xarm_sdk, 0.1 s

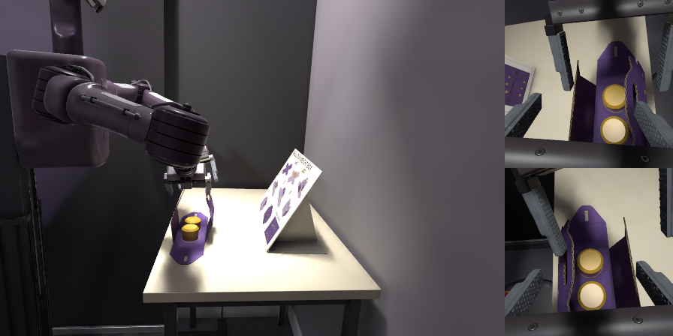R 374 13 160, 21 61 -76, 96 -26 5, 110. L 408 48 179, 5 -68 -73, -92 25 -29, 110. Base. Camera 197 -996 471, 35 91 -22, 94 -35 5
right.set_servo_cartesian([374.1, 13.3, 160.4, 176.3, -40.0, 77.2])
right.set_gripper_position(850)
left.set_servo_cartesian([408.1, 48.3, 179.0, -158.4, -37.9, -118.9])
left.set_gripper_position(849)
base.move(0.0, 0.0, 0.0)

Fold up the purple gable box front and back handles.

right.set_servo_cartesian([378.6, 12.0, 158.8, 176.5, -39.7, 77.1])
right.set_gripper_position(541)
left.set_servo_cartesian([407.8, 48.4, 178.7, -158.3, -37.8, -119.0])
base.move(0.1, -0.1, 0.0)
